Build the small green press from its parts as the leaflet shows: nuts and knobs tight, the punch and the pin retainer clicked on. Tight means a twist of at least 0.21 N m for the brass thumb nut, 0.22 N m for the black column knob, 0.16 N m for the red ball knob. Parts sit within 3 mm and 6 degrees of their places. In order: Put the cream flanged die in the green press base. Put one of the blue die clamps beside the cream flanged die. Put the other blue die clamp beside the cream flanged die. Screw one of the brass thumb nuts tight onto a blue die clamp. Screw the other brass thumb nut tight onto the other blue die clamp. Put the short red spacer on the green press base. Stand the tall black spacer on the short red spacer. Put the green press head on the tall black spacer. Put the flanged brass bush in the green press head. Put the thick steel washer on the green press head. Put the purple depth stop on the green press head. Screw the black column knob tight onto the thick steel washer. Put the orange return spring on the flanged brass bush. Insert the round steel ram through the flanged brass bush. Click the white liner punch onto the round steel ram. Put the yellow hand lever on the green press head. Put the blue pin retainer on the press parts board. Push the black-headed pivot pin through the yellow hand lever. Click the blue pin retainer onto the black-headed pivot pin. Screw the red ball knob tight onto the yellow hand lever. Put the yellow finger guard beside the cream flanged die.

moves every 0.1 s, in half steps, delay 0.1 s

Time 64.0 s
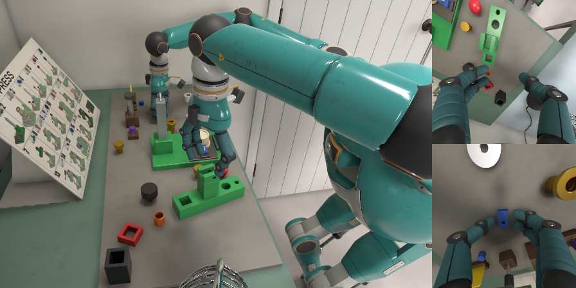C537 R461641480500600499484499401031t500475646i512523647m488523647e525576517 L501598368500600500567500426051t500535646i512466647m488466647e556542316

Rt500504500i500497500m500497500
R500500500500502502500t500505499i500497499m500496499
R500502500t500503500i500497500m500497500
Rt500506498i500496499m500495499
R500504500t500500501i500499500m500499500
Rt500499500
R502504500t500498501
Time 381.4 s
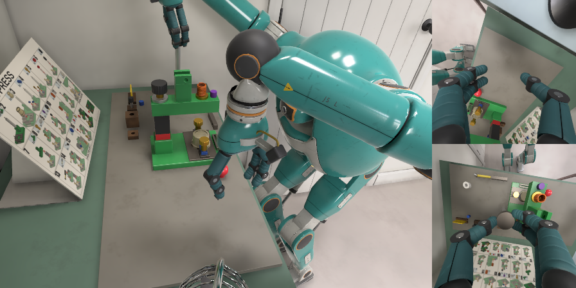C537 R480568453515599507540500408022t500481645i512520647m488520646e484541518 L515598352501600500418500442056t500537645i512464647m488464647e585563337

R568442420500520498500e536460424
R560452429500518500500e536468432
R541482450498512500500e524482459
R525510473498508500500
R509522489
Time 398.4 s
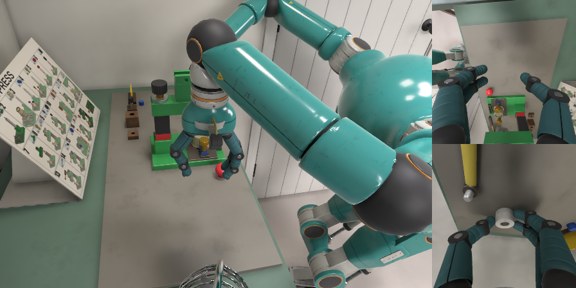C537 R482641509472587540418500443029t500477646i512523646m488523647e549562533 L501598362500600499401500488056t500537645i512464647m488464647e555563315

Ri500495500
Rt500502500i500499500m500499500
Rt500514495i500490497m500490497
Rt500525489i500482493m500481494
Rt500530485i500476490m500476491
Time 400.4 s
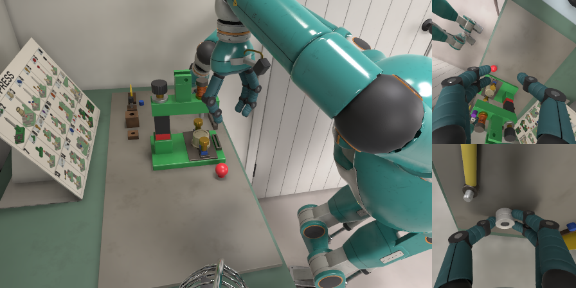C537 R482641509472587540418500443024t500480644i512520646m488521646e549562533 L513581390504600495424500435045t500532645i512470646m488469647e550546333

L491486591498440494500
L479488589498442494500
L467488588498442494500e483490599
L455488589498442494500e488494611
L449486585500442496500
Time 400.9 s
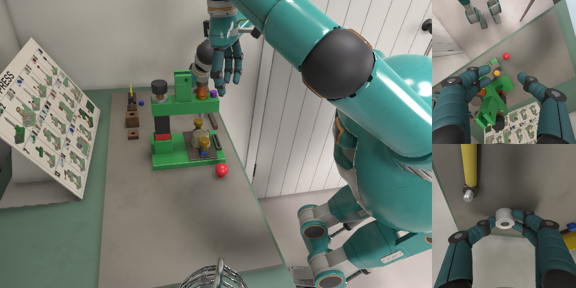C537 R482641509472587540418500443024t500480644i512520646m488521646e549562533 L509578414512599496469500405045t500532645i512470646m488469646e544541358

L452490571500452496500
L459492554500462496500
L466496546500468498500
L476508535500474500500
L483520523498484500500
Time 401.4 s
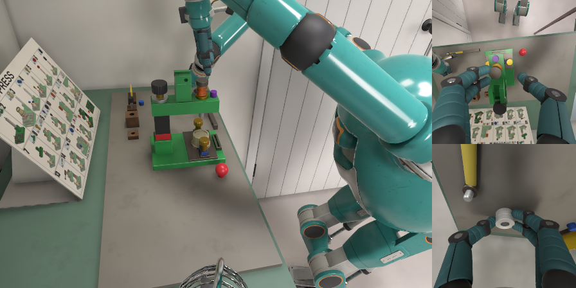C537 R482641509472587540418500443024t500480644i512520646m488521646e549562533 L498575432517599502511500401045t500532645i512470646m488469646e542545387

L491522511500492500500
L496516504
L500508500
hold
hold
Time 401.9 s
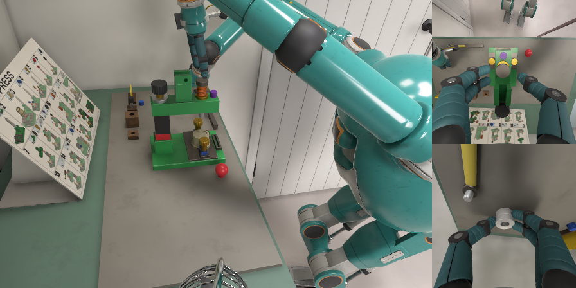C537 R482641509472587540418500443024t500480644i512520646m488521646e549562533 L496579435517599503519500402045t500532645i512470646m488469646e541548391

hold
hold
L498514502t500499500m500501500e500498496
L498528504498500500500t500494499i500503500m500504500
L500534502t500497500m500503500
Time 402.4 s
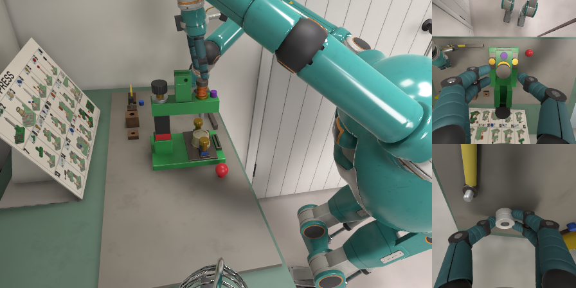C537 R482641509472587540418500443024t500480644i512520646m488521646e549562533 L496581436517599503519499402045t500532645i512470646m488470646e541548390

L500532500t500496500i500503500m500503500
L500526500t500490498i500508499m500508499
L500516500t500498500i500501500m500502500
L500506500t500492498i500506499m500507499
L500502500t500504502i500498501m500498501
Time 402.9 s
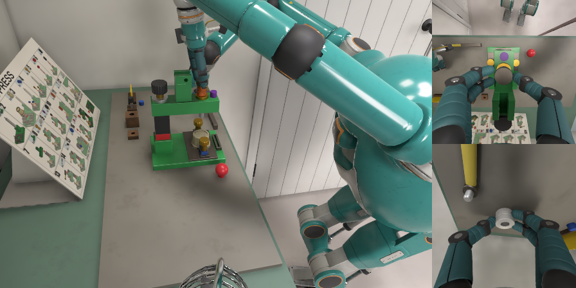C537 R482641509472587540418500443024t500480644i512520646m488521646e549562533 L496588436517599502519499402031t500524644i512475646m488476646e539549386

Lt500504501
Lt500506502
L500500500500500498500t500502500i500499500m500498500
Lt500495500i500504500m500505500
Li500505500
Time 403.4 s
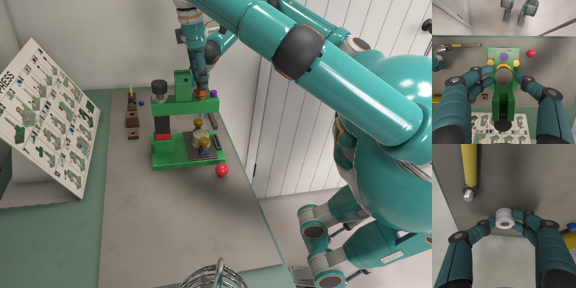C537 R482641509472587540418500443024t500480644i512520646m488521646e549562533 L496588436517598502519499402036t500527646i512474647m488474647e539550386

Lt500494500i500505500m500506500
Lt500495500i500505500m500506500
Lt500500499i500505500m500501500
Lt500498499i500501500m500502499
Lt500487495i500508497m500510496
Lt500475490i500516494m500518493
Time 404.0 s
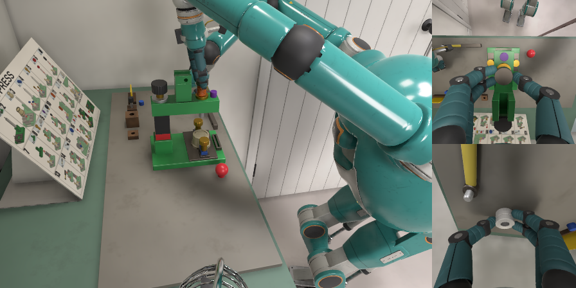C537 R482641509472587540418500443024t500480644i512520646m488521646e549562533 L496588436518598502519499402026t500523646i512480647m488480647e539550386

Rt500519493i500482494 Lt500468484i500523490m500524490
Lt500470485
hold
Lm500525490
hold
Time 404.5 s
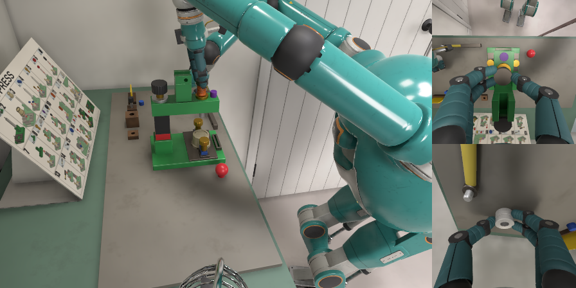C537 R482641509472587540418500443024t500479645i512520646m488520646e549562533 L496588436518598502519499402022t500519645i512481646m488480646e539550386

R500498500
R502484498500498502500
R505468490498492502500
R518464465498476500500
R533466438500460500500
R542470422502448500500
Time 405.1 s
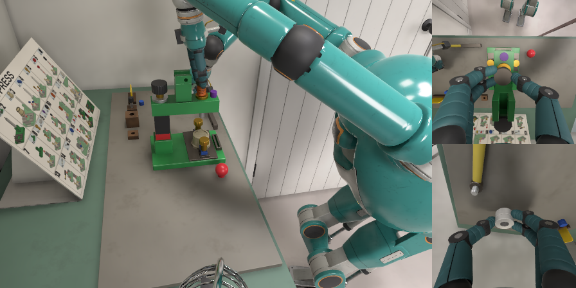C537 R484636505468587537423499436024t500479645i512519646m488520646e551560535 L496588436518598502519499402022t500520645i512481646m488481646e539550386

R543468416500444502500t500521491i500483493m500483493e518478507
R545470413500442500500t500524489i500480492m500481492e516476503
R545470413500442500500t500527487i500478490m500479491e514478501
R545470413500442500500t500528486i500477490m500478491e510482499
R545470413500442500500t500528487e508484498
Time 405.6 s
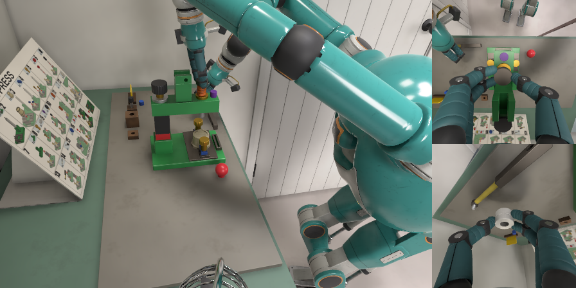C537 R495627483453586517465499406023t500479645i512519646m488520646e555555536 L496588436518598502519499402022t500520645i512481646m488481646e539550386

R543470414500442498500e504484494
R541472414500446498500t500525489i500479492m500480492e499486490
R536478420498458500500t500522491i500482493m500482494e493484480
R528486428498470500500t500519493i500484494m500485495
R520490435500482500500
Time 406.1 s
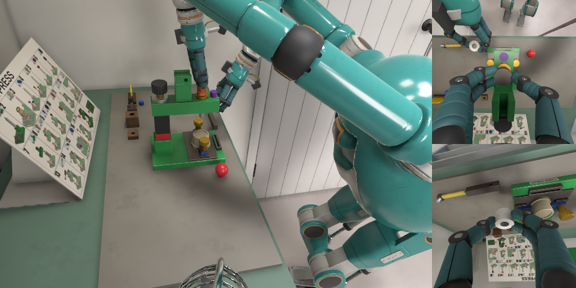C537 R507620460450586493513499401023t500479645i512519646m488520646e556550533 L496588436518598502519499402022t500519645i512481646m488481646e539550386

R519496437500490498500t500520492
R517498437
R511498439e475484443
R493498452
R478496469
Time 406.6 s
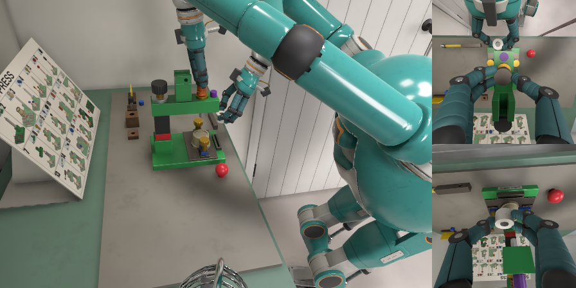C537 R512618442451587488522499402024t500479645i512519646m488520646e549547520 L496588436517598502519499402022t500520645i512481646m488481646e539550386

R477496485
R484496493
hold
R496498500
hold
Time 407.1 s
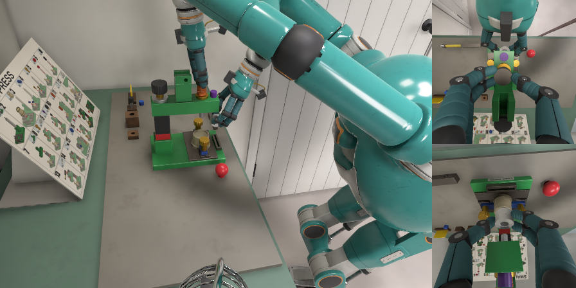C537 R507617438452587488522499402024t500479645i512519646m488520646e547546515 L496588436517598502519499402022t500519645i512481646m488481646e539550386

R500500500500500502500
Lt500472487i500523490
hold
hold
R488498501502500496500 L500494500
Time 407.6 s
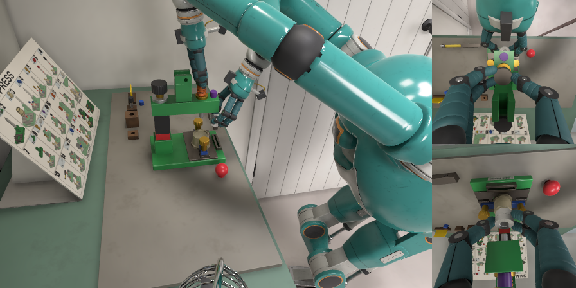C537 R507617438451586488522499402024t500479645i512519646m488520646e547546515 L496588436517598502519499402022t500520645i512481646m488481646e539550386

R478496497502500492500 L500490500
R472496496502500494500 L500490500
R472498496502500496500
R474498495
R476496495
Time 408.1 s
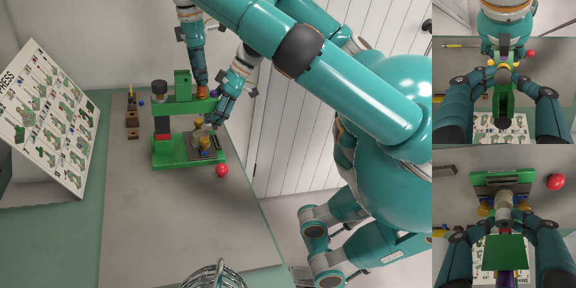C537 R502617437455589490522500402024t500479645i512519646m488520646e545548514 L496586436518598502519499402022t500520645i512481646m488481646e540550387

R480498495
R486500497
R494500498e502494496
hold
hold
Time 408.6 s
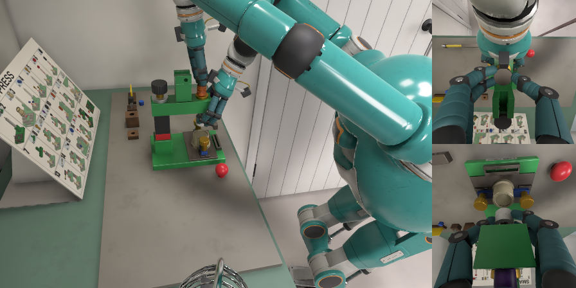C537 R497617436455589490522500402024t500479645i512519646m488520646e544548512 L496586436518598502519499402022t500520645i512481646m488481646e540550387

hold
hold
R500498500
R502498500502498498500
R504496500
R502496500 L500500500
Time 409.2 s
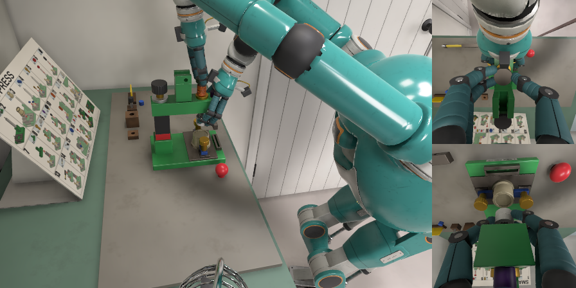C537 R498616436456589490523500403024t500479645i512519646m488520646e544548512 L496586436517598502519499402022t500520645i512481646m488481646e540550387

R500494500
R500494500 L500502500
R500494500
R500492500 L500502500
R500490500
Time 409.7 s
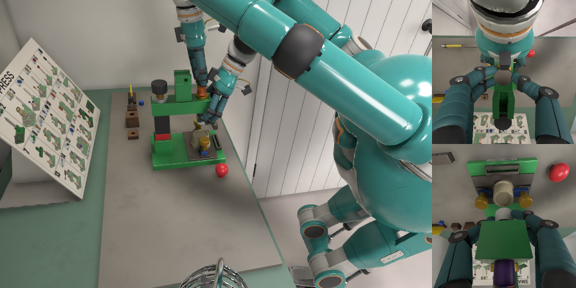C537 R498615436456589490523500403024t500479645i512519646m488520646e544547512 L496587436518598502519499402022t500520645i512481646m488481646e540550387

R502492500 L500502500
hold
R502496498t500522491i500483494m500483494
Rt500525489i500481492m500481493
Rt500528487i500479491m500479491
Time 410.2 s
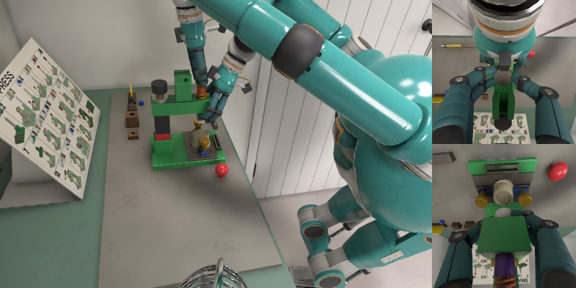C537 R498614436456589490523500403024t500479645i512519646m488520646e545547512 L496587436518598502519499402022t500520645i512481646m488481646e539550386

R500500500t500529486i500478490m500478491 L500498500
hold
Ri500478491
hold
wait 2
R502496500 L502500500
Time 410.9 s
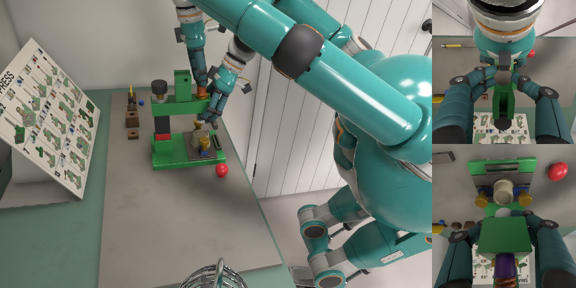C537 R498614436456589490523500403023t500479645i512519646m488519646e545547512 L496587436518598502519499402022t500520645i512481646m488481646e539550387

R502494500 L502502500
L500504500
R500492500 L500506500
R500490500 L500508500
R500488498 L500510500
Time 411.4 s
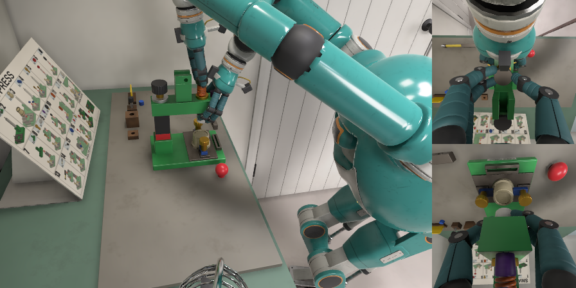C537 R498614436456589490523500403023t500479645i512519646m488519646e545547512 L496587436517598502519499402022t500520645i512481646m488481646e539550386

R502486498 L500512500
R502486498 L500514500
R502484498
R500482498 L500516500
hold
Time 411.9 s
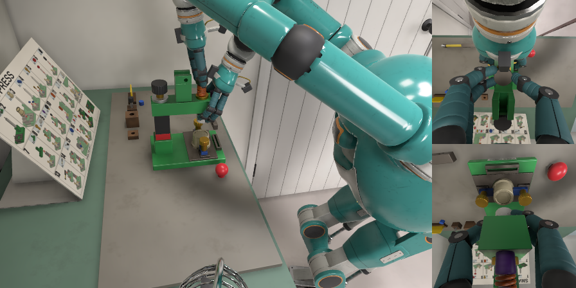C537 R498613436456589490523500403023t500479645i512519646m488520646e545547512 L496587436517598502519499402021t500520645i512481646m488481646e539550385

hold
hold
R502490500 L500514502
R502494500 L500512502
R502498500 L500510502
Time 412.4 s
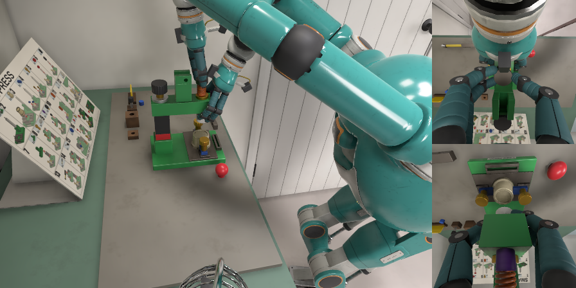C537 R498613436456589490523500403023t500479645i512519646m488520646e545547512 L496587436517598502519499402021t500520645i512481646m488481646e539550385

R502500500 L500506500500500500500
R502504500 L500504500
R502506500 L500502500
R504510500 L500500502
R504512500 L498496502
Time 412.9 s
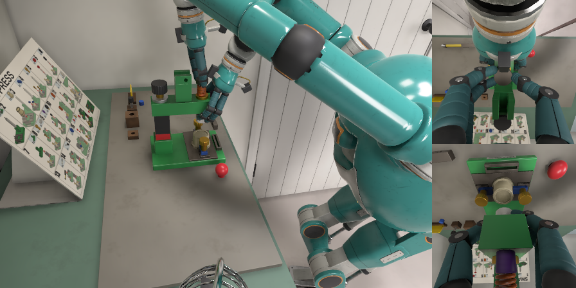C537 R498613436455589489523500403023t500479645i512519646m488520646e545547512 L496587436517599502519499402021t500520645i512481646m488481646e539550385

hold
R504512502 L500498500
hold
hold
R504512502 L500496500
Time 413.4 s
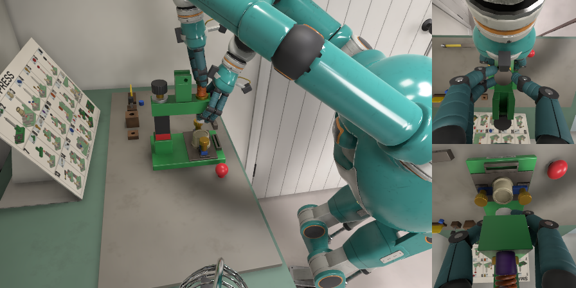C537 R498614436455589489523500403023t500479645i512519646m488520646e545547512 L496587436517598502519499402022t500520645i512481646m488481646e539550386

R504514502 L500494500
hold
R504516502
L500494500
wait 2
R500500500500500500500 L500498500
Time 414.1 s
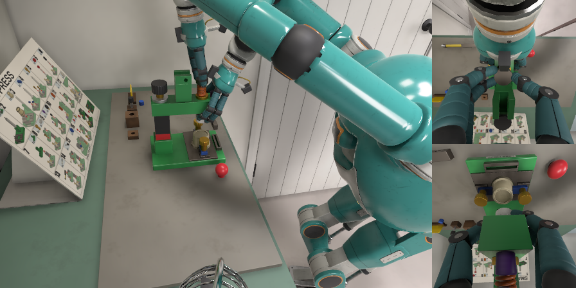C537 R497614436455588489523499403023t500479645i512519646m488520646e545547512 L496587436517598502519499402022t500520645i512481646m488481646e539550386

hold
hold
hold
Rt500527487i500481492m500480492 L500504500t500474488i500521491m500522491
R504510500502500498500t500513495i500491497m500491497 L500502500t500488496i500510497m500510497
R506516502504500496500t500499500i500501500m500501500 L498498500t500501500i500499500m500499500
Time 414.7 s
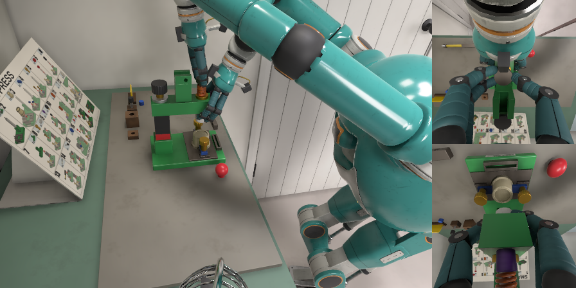C537 R497613436454588488523499403023t500479645i512519646m488520646e545547513 L496587436517599502519499402022t500520645i512481646m488481646e539549386

R506518502t500498500i500502500m500502500 Lt500502500i500498500m500498500
Rt500498500i500503500m500503500 Lt500502500i500497500m500497500
Rt500497500i500504500m500503500 Lt500503500i500496500m500496500
Rt500494500i500506500m500506500 Lt500509500i500490500m500490500
R502506502i500506500 Lt500514500i500486500m500486500
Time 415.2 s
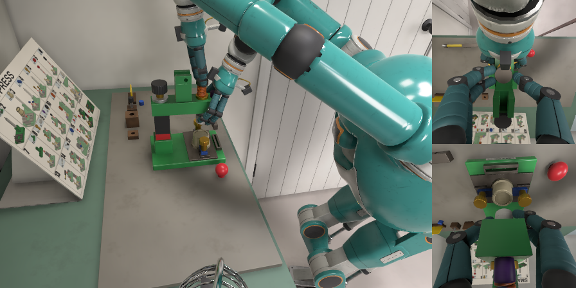C537 R498615436456589489523500403031t500475645i512523646m488523646e544548512 L496586436517598502519499402030t500524646i512477646m488477647e539550386

Li500488500m500488500
Rt500499500m500502500
hold
hold
hold
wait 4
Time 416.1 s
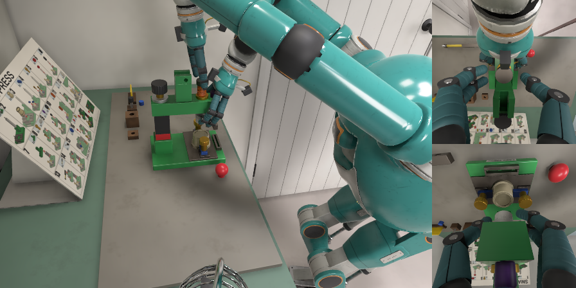C537 R498615436456589490523500403041t500470645i512528646m488528646e544548512 L496586436517598502519499402056t500537645i512464646m488464647e539550386

R512502503 L500488500
R528504506 L500470500
R547506509 L505454488500506502500
R557510513 L514448469502516504500
R545512520 L519466449502526504500
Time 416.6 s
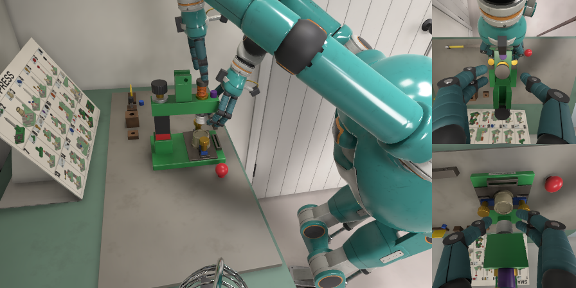C537 R505617438456589490523500403041t500470645i512528646m488528646e545548514 L497579434516599502516499401056t500537645i512464646m488464647e541548388

R524508529e515496525 L525498437502532504500e501474402
R510506536 L526520434502534504500e504484390
R502502544 L532528424502540506500e508494383
R493500556 L537534412502548506500e513504377
R487498563 L541536402504552508500e521512371
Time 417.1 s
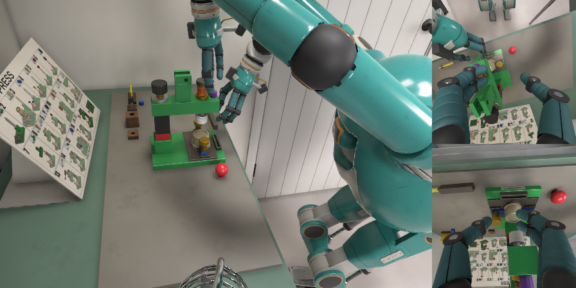C537 R510618447456589490523500403041t500470645i512528646m488528646e550548523 L504581416512599499483501401056t500537645i512464646m488464647e542543363

R486498565502498498500 L542538398504552508500e529518374
R486500565504490498500 L542540396502552508500e536524382
R485498563506480498500 L542536398502554508500e542528390
R489502557510468493500 L541536404502552506500e547532399
R491506547514458491500 L537532414502546506500e549532413
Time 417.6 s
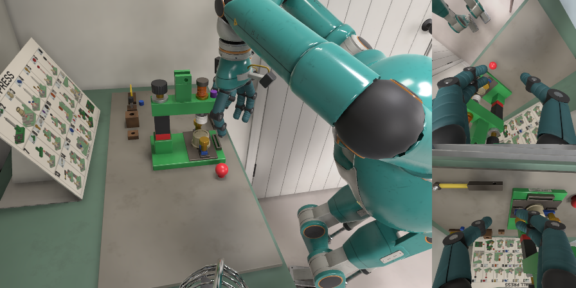C537 R506618464459590488533502406041t500470645i512528646m488528646e558552538 L515591389504600499438501421056t500537645i512464646m488464647e551548330

R492508534516450491500 L528526430500536504500e544526433
R495508522515446489500 L521520449500526502500e536518454
R497508516517444489500 L512512467500518502500
R497510514517444489500 L507508480500510500500
R499510514515444489500 L503504490500506500500
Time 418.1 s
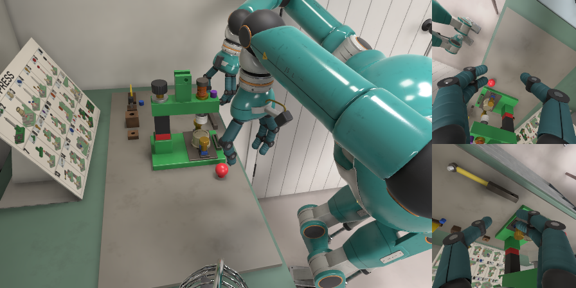C537 R505620471474595485573509432041t500470645i512528646m488528646e561556542 L521597374500600500419500441056t500537645i512464646m488464647e562554314

R499510514515444489500 L502502496
R499508514515444489500e483502487
R497508512515444489500e483500485
R497510512515444489500e481502483
R499512512515444489500e479504481
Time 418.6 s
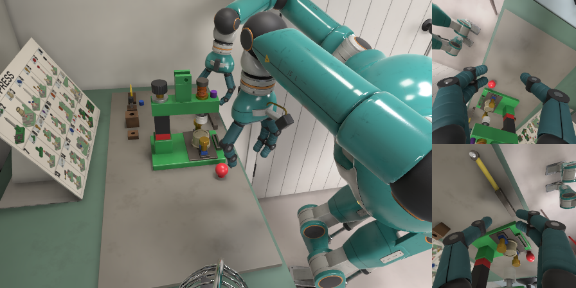C537 R505623475491599489598507479041t500470645i512528646m488528646e557557540 L521597373500600500418500442056t500537645i512464646m488464647e563554312

R499508512516446491500
R499508512516450491500
R498514508512462493500
R500526504508476496500
R500528504504488498500
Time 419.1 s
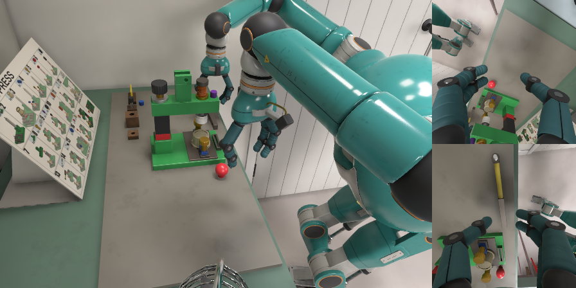C537 R505626478501600500598499522041t500470645i512528646m488528646e552559535 L521597373500600500419500442056t500537645i512464646m488464647e563554312

R500522502
R500512500
hold
hold
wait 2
R496516500498500502500t500505500i500496500m500495500
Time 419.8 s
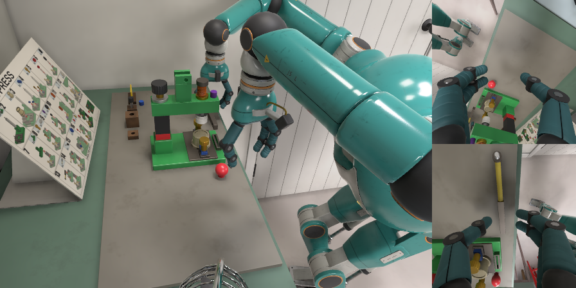C537 R505630478502600501597498525041t500470645i512528646m488528646e551561535 L521597373500600500419500442056t500537645i512464646m488464647e563554312

R494534498496502504500
R494544498t500505500e496512502
R498542500t500503500i500496500m500497500e494508496
R500532500t500505499m500496500
R500520500t500501500m500499500
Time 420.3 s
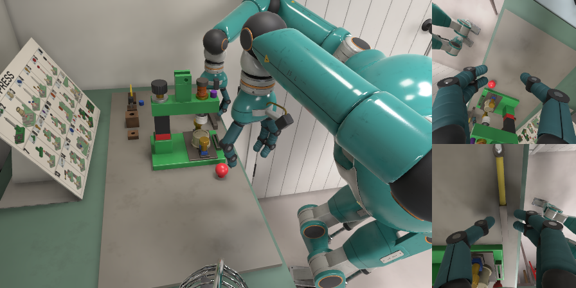C537 R504638478500600499597500524031t500476645i512524646m488523646e550563535 L521597373500600500419500442056t500537645i512464646m488464647e563554312

R500510500t500505499i500497500m500496499
Rt500499501i500500501m500501501
hold
Rm500502501
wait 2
Rt500506500i500494500m500494500
hold
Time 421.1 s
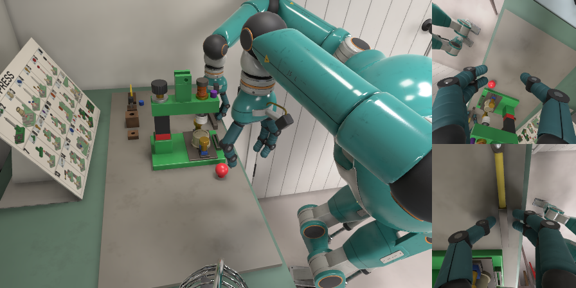C537 R504641478500600499597500524028t500477646i512522647m488522647e549564535 L521597373500600500419500442056t500537645i512464646m488464647e563555312

Rt500506500i500494500m500494500
Rt500506500i500494500m500494500
Rt500506500i500494500m500494500
Rt500501500i500494500m500494500
Ri500494499m500498499
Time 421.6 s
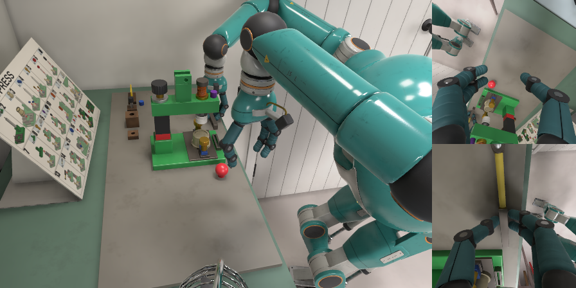C537 R504641478500600499597500524012t500485646i512514647m488514647e549564535 L521597373500600500419500442056t500537645i512464646m488464647e563555312

Rt500509496i500494497m500493497
Rt500517493i500490495m500489495
Rt500523489i500486493m500485493
R500488500t500521490
R500470500
R500442500
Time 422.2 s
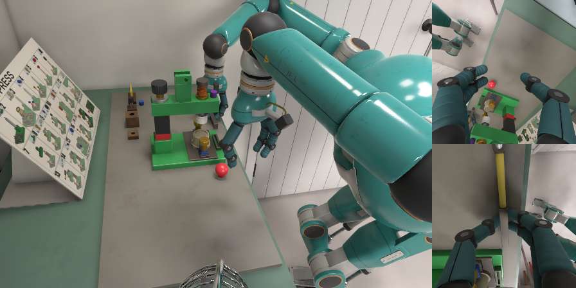C537 R504640478500600499597500524008t500487645i512512647m488512647e549564535 L521597373500600500419500442056t500537645i512464646m488464647e563555312

R500412500
R498392500e516460495
R498380500e516456491
R500376496500502500500e513456485
R500376492500506498500e507458478
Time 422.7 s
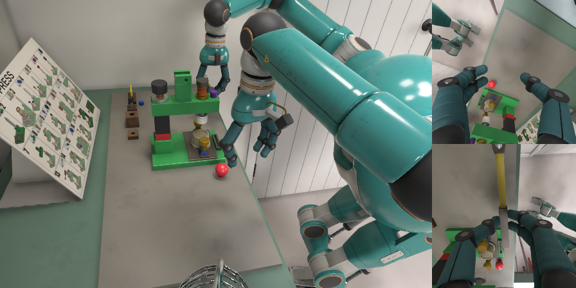C537 R503614478500600499597501524008t500487645i512512647m488512647e553556535 L521597373500600500419500442056t500537645i512464646m488464647e563554312

R497380482502518498500e500454464
R492384466502536500500e493452450
R489400453502548500500e491454440
R489422447500556500500e489460437
R489444445500560500500e489466437
